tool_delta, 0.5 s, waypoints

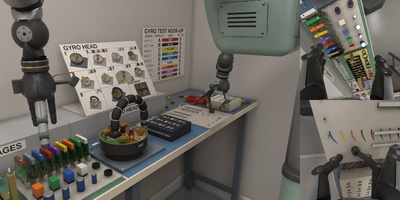R 335 377 1196, -10 99 8, -77 -13 63, 39, tips 0 -28 145, 23 99 132, 0 29 149, -23 99 132. L -265 244 576, 1 100 1, 38 0 -93, 126, tips 0 75 145, 23 -73 147, 0 -74 147, -23 -74 147. Base. Camera 427, 0 28 96, 100 0 0

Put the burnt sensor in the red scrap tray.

R501514512501500500497t500500500i500504496m500498498r500504497 L500501500500500500500t500500501i500500500m500500500r500501500 B500500500
